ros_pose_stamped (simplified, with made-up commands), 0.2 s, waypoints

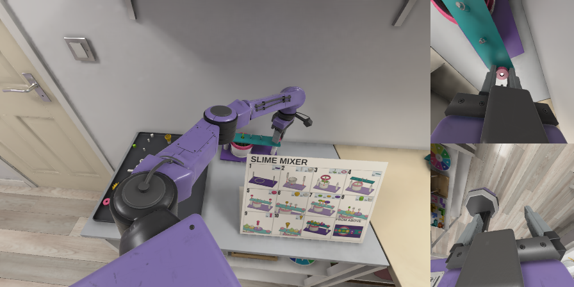R 347 -377 304, 0 0 -100, 0 -100 0, 94. L 647 427 120, 0 0 -100, 97 23 0, 27. Base. Head 58 46. Camera 93 68 710, 37 59 -72, 85 -53 0
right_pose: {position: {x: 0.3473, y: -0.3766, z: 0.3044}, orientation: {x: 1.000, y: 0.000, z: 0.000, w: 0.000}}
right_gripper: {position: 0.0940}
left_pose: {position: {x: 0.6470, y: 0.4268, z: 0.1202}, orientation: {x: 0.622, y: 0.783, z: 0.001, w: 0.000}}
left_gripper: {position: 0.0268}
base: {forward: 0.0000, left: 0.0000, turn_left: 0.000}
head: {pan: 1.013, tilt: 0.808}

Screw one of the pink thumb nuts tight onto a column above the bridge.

right_pose: {position: {x: 0.3474, y: -0.3764, z: 0.3045}, orientation: {x: 1.000, y: 0.000, z: 0.000, w: 0.000}}
left_pose: {position: {x: 0.6471, y: 0.4270, z: 0.1199}, orientation: {x: 0.813, y: 0.583, z: 0.001, w: 0.000}}
left_gripper: {position: 0.0168}
head: {pan: 1.011, tilt: 0.808}
